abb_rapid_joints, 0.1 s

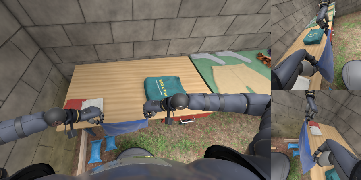R joints 57 59 -95 128 54 -34 20, 333 -93 1018, -15 14 -98, 51 86 4, 0, tips 10 40 124, 17 51 125, 6 45 63, -10 43 56, -22 42 51. L joints 44 75 -84 130 60 -29 10, 324 172 1019, -13 -16 -98, -62 78 -4, 0, tips 13 -42 124, 24 -47 124, 6 -50 127, -10 -43 56, -22 -42 51. Torso joints 895. Base. Head -5 55. Camera 122 -6 1596, 57 -5 -82, -9 -100 0
T_ROB_R: MoveAbsJ [56.7,59.0,-95.1,127.9,53.7,-34.4,19.5], vmax, fine, tool0;
T_ROB_R: g_MoveTo 0.0;
T_ROB_R: Set_thumb [10.5,40.4,124.4];
T_ROB_R: Set_index [17.0,50.6,125.4];
T_ROB_R: Set_middle [6.5,45.0,62.8];
T_ROB_R: Set_ring [-9.8,43.0,55.9];
T_ROB_R: Set_little [-21.8,41.6,51.2];
T_ROB_L: MoveAbsJ [44.2,74.7,-84.3,130.5,59.8,-28.8,10.2], vmax, fine, tool0;
T_ROB_L: g_MoveTo 0.0;
T_ROB_L: Set_thumb [13.0,-42.2,123.8];
T_ROB_L: Set_index [24.2,-46.8,124.4];
T_ROB_L: Set_middle [6.2,-49.8,126.7];
T_ROB_L: Set_ring [-10.0,-43.1,55.9];
T_ROB_L: Set_little [-21.8,-41.6,51.0];
Set_torso [895.1];
Set_base [0.0,0.0,0.0];
Set_head [-5.0,55.0];

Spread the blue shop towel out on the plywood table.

T_ROB_R: MoveAbsJ [56.9,59.1,-95.1,127.7,54.0,-34.4,19.1], vmax, fine, tool0;
T_ROB_R: Set_thumb [19.4,74.1,107.8];
T_ROB_R: Set_index [23.6,17.6,106.8];
T_ROB_R: Set_middle [6.5,44.2,63.4];
T_ROB_R: Set_ring [-9.9,43.3,55.7];
T_ROB_R: Set_little [-21.0,40.9,51.4];
T_ROB_L: MoveAbsJ [44.3,74.7,-84.4,130.3,60.1,-29.0,9.8], vmax, fine, tool0;
T_ROB_L: Set_thumb [19.2,-73.5,107.6];
T_ROB_L: Set_index [18.1,-32.7,117.9];
T_ROB_L: Set_middle [4.4,-31.7,116.1];
T_ROB_L: Set_ring [-10.2,-43.4,55.8];
T_ROB_L: Set_little [-21.4,-41.4,51.2];
Set_head [-4.9,55.0];
